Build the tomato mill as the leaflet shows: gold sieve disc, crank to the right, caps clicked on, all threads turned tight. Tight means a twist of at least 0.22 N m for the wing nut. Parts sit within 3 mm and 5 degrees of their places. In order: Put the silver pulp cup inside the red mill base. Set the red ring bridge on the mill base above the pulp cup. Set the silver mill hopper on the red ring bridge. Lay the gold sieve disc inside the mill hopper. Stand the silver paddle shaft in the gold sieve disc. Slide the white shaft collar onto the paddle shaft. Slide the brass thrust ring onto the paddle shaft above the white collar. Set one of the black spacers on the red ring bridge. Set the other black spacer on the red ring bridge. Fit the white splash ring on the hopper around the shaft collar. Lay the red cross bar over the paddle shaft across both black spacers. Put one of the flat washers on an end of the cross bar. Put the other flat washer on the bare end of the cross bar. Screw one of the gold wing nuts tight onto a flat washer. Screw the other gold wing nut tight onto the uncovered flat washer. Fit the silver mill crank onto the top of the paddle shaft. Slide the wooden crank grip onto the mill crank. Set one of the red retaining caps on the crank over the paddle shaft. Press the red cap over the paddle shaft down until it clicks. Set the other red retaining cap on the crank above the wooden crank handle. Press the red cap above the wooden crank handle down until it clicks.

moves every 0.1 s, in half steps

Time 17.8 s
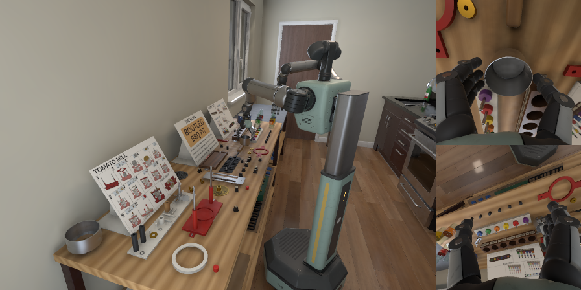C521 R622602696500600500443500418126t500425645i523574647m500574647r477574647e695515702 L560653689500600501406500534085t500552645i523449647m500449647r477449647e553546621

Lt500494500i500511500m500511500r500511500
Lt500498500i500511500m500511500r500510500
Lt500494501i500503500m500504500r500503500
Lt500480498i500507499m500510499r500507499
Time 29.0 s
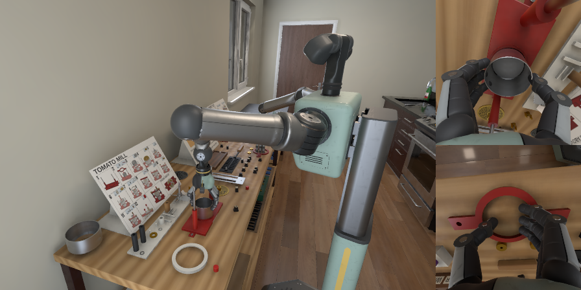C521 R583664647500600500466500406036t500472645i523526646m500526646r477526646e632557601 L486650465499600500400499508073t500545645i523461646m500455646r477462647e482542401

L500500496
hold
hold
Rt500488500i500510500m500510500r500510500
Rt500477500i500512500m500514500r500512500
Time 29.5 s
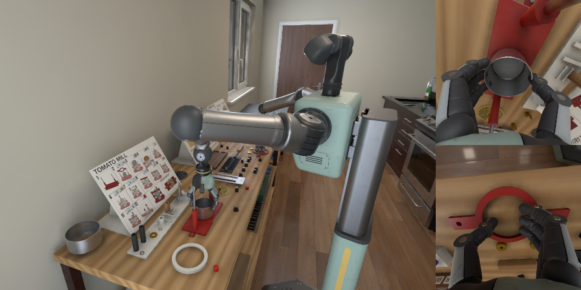C521 R583664647500600500466500406040t500471645i523528646m500528647r477528647e632557601 L486650465499600500400499508073t500545645i523461647m500455646r477462647e482543400

Ri500510500m500513500
Rt500484499i500512500r500508500
Rt500473497i500517500r500515500
Rt500468496i500519501m500505500r500519501
Rt500467496m500506500
Rt500466496m500509500
Rt500465496m500510501
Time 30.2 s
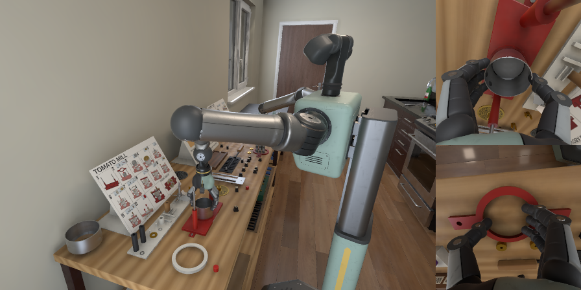C521 R583664647500600500466500406060t500461645i523531646m500539647r477531646e632557601 L486650465499600500400499508073t500545645i523461647m500455646r477462647e482543400

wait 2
Rt500478499i500512501m500504500r500512501
Rt500468497i500518501m500506500r500518501 Lt500473495i500514498m500519498r500514498
R501494498t500464496i500519501m500508500r500519501 Lt500491500i500505500m500507500r500505500
R501488498t500464495m500510499 L501498498t500501500i500499500m500499500r500499500
R500480496t500464495i500519501m500512499r500519501
R498472492500498500500t500463495i500519501m500515499r500519501 Li500499500m500499500r500499500
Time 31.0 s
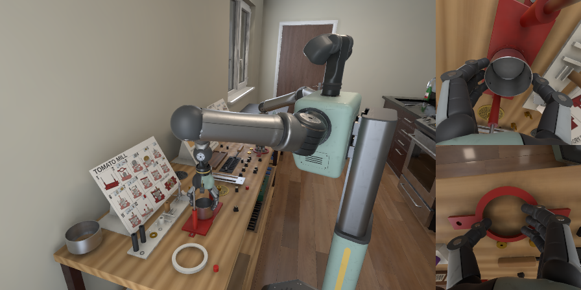C521 R583661647500600500466500406060t500461645i523530646m500539646r477530646e633556601 L486650465499600500400499508077t500548645i523460647m500453647r477460647e482543400

R493466484m500517500 Lt500499500i500499500m500499500r500499500
R486466476500498500500 L502494497t500502500i500497500m500497500r500497500
R476466461500496500500 L502476497t500506500i500491500m500493500r500491500
R467468446500494500500 L499454497500502500500t500511500i500486500m500491500r500486500
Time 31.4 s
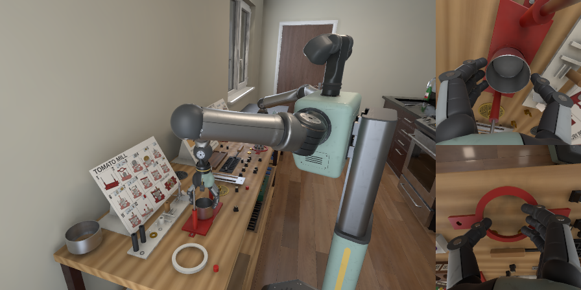C521 R578654641500600500469500405060t500461645i523530646m500539646r477530646e635553601 L486646465499600500400499509085t500551645i523454647m500448647r477454647e482542400

R462470439500492500500t500479499i500514501m500504501r500514501 L499434497500510500500t500511500i500486500m500490500r500486500
R461472436500492500500t500470497i500519501m500507502r500519501e485480498 L499420497501518498500m500493500r500490500
R458474437500494500500t500465495m500508502 L492416498501526498500t500503500m500497500
R458474437500494500500t500464495m500510501 L482418494500534500500t500501500
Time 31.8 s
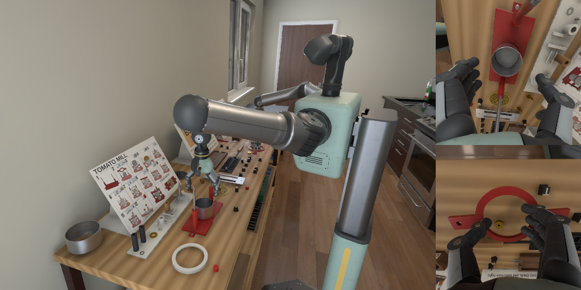C521 R569649627500600500474500403060t500461645i523530646m500538647r477530646e634549601 L485629465499600500403499525101t500559645i523443647m500441647r477442647e485535395

R459474435499492502500m500513500 L469424494500536500500m500501500e515454490
R461474436499492502500m500516499 L457432491498536499500e517446498
R460474438500494500500 L443444490500536500500e514458499
R458474437500494500500 L433456489500536500500
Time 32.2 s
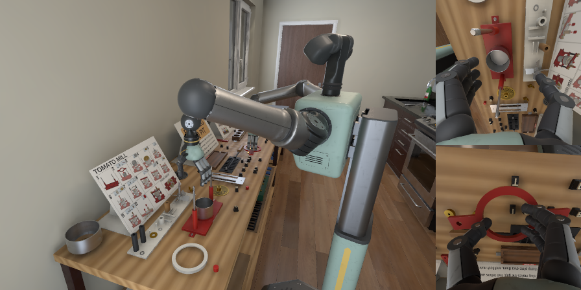C521 R560644614500600500479500402060t500461645i523530646m500538647r477530646e630546601 L474615463499600500414499551100t500559645i523442647m500441647r477442647e489525393

R458472437500492500500 L426470485500536500500
R459474435498492499500e456482493 L421480484500538500500
R459474435498494499500e455472490 L421490484500538500500
R460474438500494500500e458474489 L423502485500536500500
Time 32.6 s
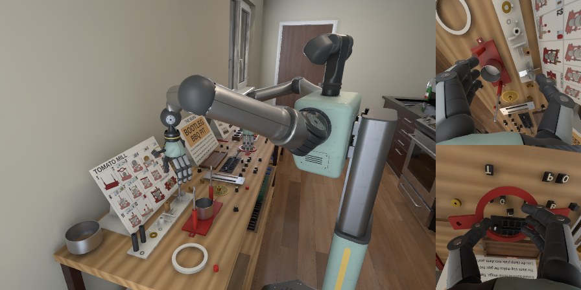C521 R551638600500600500484500401060t500461645i523530646m500538647r477530646e622542599 L456612460500600500431500573100t500559645i523442647m500441647r477442647e489523395

R462474439500494500500e458482489 L429522487502536501500
R463474440499494502500e455476486 L440540488501536503500
R466478443499494502500e454470483 L459560490499536502500
R471480451500494500500e454480483 L478568494500530500500
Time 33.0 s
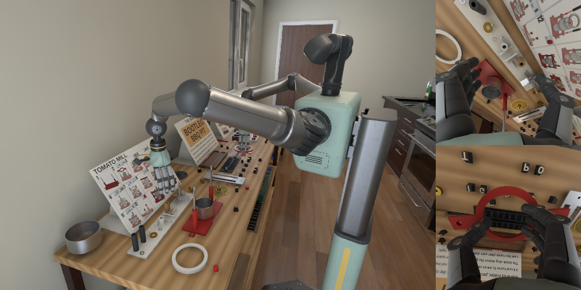C521 R542634587500600500489500401060t500461645i523530646m500539647r477530646e613536597 L445622458500600500453500588100t500559645i523442647m500441647r477442647e486526400

R476482458500494500500e464488486 L490560497502518501500e485536510
R481486468e472492488 L498544499e487538502
R491490483 L503522499
R499494495
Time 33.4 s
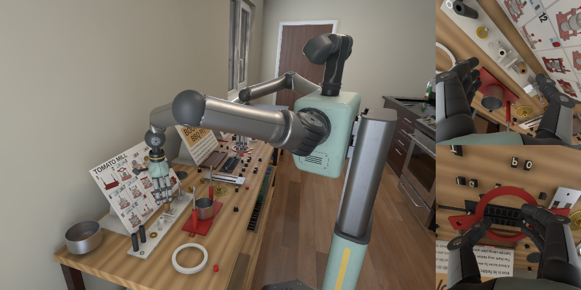C521 R539632581500600500491500400060t500461645i523530646m500539647r477530646e608534594 L443631458500600501458499591100t500559645i523442647m500441647r477442647e484533401

hold
hold
L503498499
hold
R503498499
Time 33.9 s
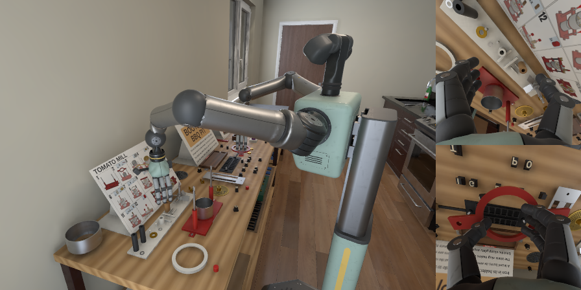C521 R539632582500600500491500400060t500461645i523530646m500539647r477530646e608534594 L443631458500600501458499591100t500559645i523442647m500441647r477442647e484533400

R504498500
hold
hold
hold
B499502499
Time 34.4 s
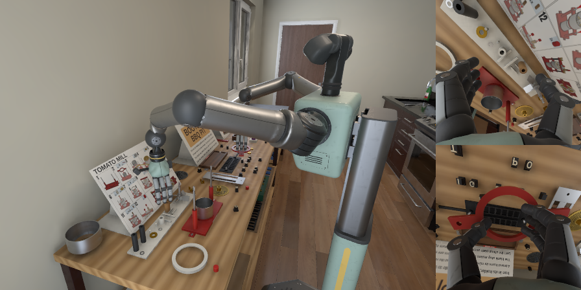C521 R539632582500600500491500400060t500461645i523530646m500539647r477530646e608534595 L443631458500600501458499591100t500559645i523442647m500441647r477442647e484533400

B496509496
B492519491
B488529487
B484538483
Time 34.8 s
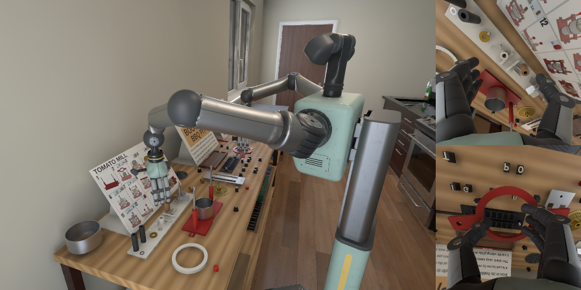C521 R541632575499600500488499401060t500461645i523530646m500539647r477530646e610534587 L442630454500600500461500592100t500559645i523442647m500441647r477442647e481533396

B481546480
L500500496500500500500 B479552476
R499498497 B477556474
B476559473
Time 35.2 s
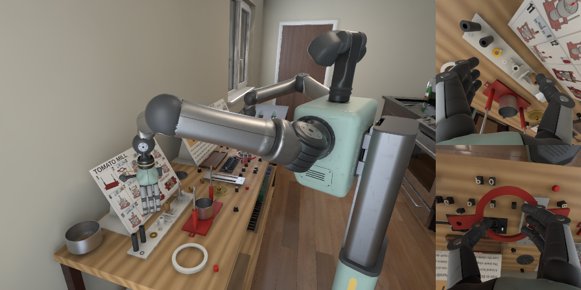C521 R544632554499600500480500402060t500461645i523530646m500539647r477530646e613534563 L436631442500600500468500595100t500559645i523442647m500441647r477442647e472533382

B476560472
L502498497 B476559472
B476558473
B477556474
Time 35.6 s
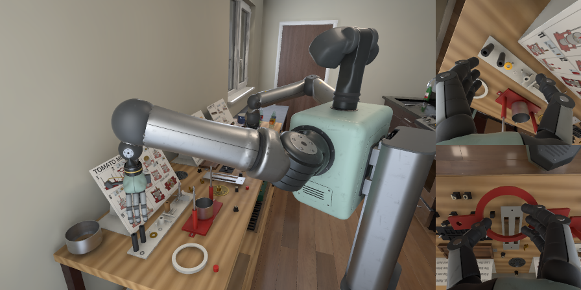C521 R545632533500600500472500404060t500461645i523530646m500539647r477530646e616534535 L428631429500600500476500597100t500559645i523442647m500441647r477442647e459533367

B480550477
B483543480
B486535484
B489526488
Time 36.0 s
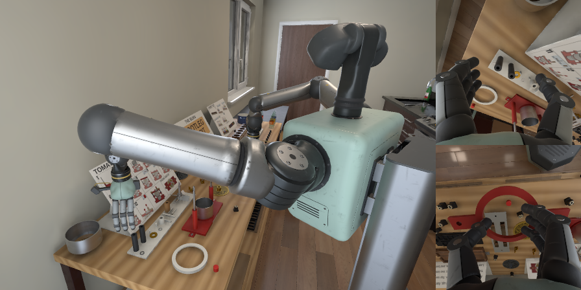C521 R545632517500600500467500406060t500461645i523530646m500539647r477530646e615534515 L422631421500600501481499598100t500559645i523442647m500441647r477442647e449533357

B493517492
B497507496
hold
hold
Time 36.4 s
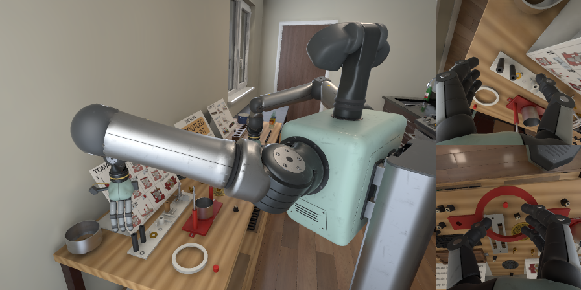C521 R545632515500600500466500406060t500461645i523530646m500539647r477530646e616534510 L422631420500600500482500598100t500559645i523442647m500441647r477442647e446533355

hold
hold
hold
R500476496 L502470497t500504500i500496500m500497500r500497500
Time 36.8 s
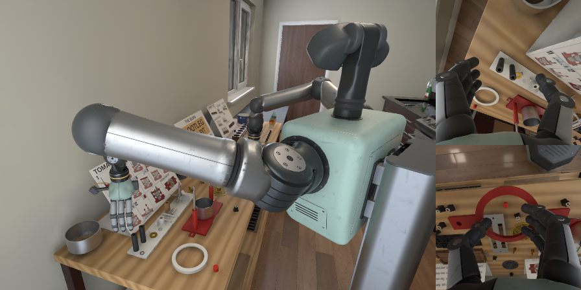C521 R545631515500600500466500406060t500461645i523530646m500539647r477530646e616534510 L422630420500600500482500598100t500560645i523442647m500441647r477442647e446533354

R499454495 L503438499t500507500i500493500m500494500r500493500
R489440487e483456486 L504412500501500503500t500510500i500490500m500491500r500490500
R479440476e473450482 L504400500499500506500t500510501i500489500m500489500r500489500
R465444464e463456481 L503394499498500508500t500509500i500491500m500491500r500491500
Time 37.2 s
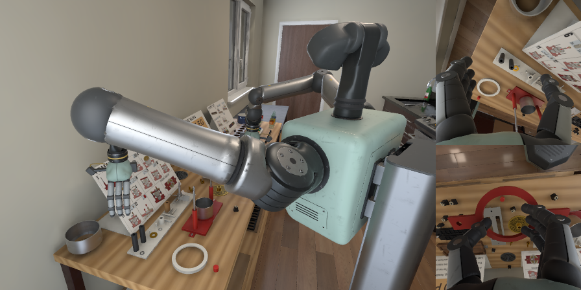C521 R541619512499600500466500406060t500461645i523530646m500539647r477530646e614526507 L422611420497600500482499598123t500571646i523430647m500430647r477430647e448525352

R454454455e451456476 L498394499497500510500t500506500e526440511
R447466451e442464476 L478404501498500511500e531438522
R443474446e439480478 L456418504498500511500e527452534
R442480445e438490480 L429454507498500511500
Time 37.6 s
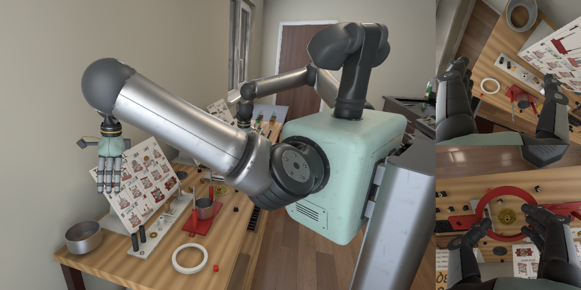C521 R529612501500600500466500406060t500461645i523530646m500539647r477530646e603519502 L415591421489599499483499598126t500575645i523426647m500427647r477426647e454513354

R441482447e437492477 L407486509498500511500
R440482444e436492475 L397502507497500512500
R439480442e437482466 L396502509497500512500
R441480443499498502500e437476457 L398506508497500512500
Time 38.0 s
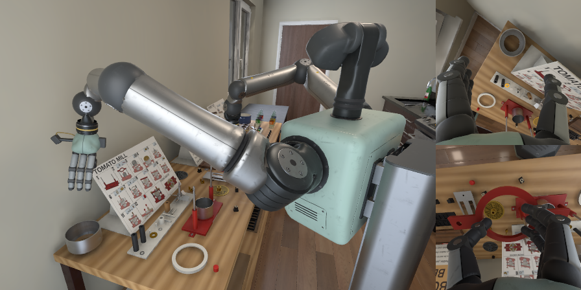C521 R515609489500600500466500406060t500461645i523530646m500539647r477530646e589516496 L391592424482598497482499598126t500575645i523426647m500427647r477426647e455515368

R444480445e439484458 L408518507497500512500
R446480446e440492460 L437550505499502513500
R444480445 L466584503499502513500e474564506
R443482444 L488602497497500512500e470570485
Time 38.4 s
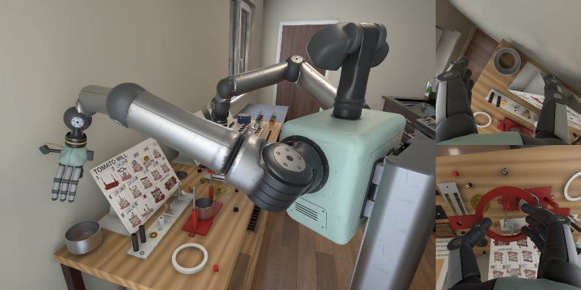C521 R502605477500600500467500406060t500461645i523530646m500539647r477530646e577512487 L378605425473596496483499599126t500575645i523426647m500427647r477426647e453526377

R443484444 L500606496498500511500e474564478
R445490447 L506608497500500512500e477558484
R451498453 L507604500498500511500e484564488
R462512462 L508596502e489566503
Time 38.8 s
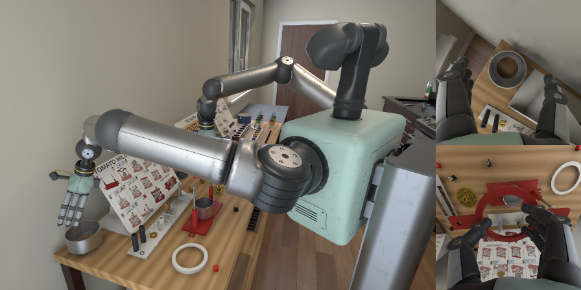C521 R489604465500600500467500406060t500461645i523530646m500539647r477530646e565513477 L378629424466594495483499599126t500575645i523426647m500427647r477426647e447539372

R470524471 L506588501501500503500e493560512
R484532484 L504568500
R497530494 L504548498
R505516499 L505522499
